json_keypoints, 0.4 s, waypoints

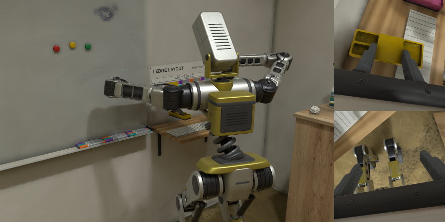R 280 -140 184, 0 0 -100, 0 -100 0, 110. L 454 79 91, 32 -63 -70, -89 -45 0, 47. Base. Camera -1252 564 608, 93 -23 -28, -24 -97 -1
{"right": {"points": [279.8, -140.3, 303.9, 279.8, -75.1, 184.0, 279.8, -205.1, 183.8]}, "left": {"points": [415.5, 155.5, 175.0, 424.4, 64.2, 90.6, 484.2, 94.5, 90.8]}, "base": [0.0, 0.0, 0.000]}

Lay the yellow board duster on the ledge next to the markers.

{"right": {"points": [279.5, -140.1, 303.9, 279.6, -75.0, 184.0, 279.5, -205.0, 183.9]}, "left": {"points": [352.0, 288.8, 173.5, 374.9, 201.9, 89.0, 423.1, 233.8, 88.9]}}
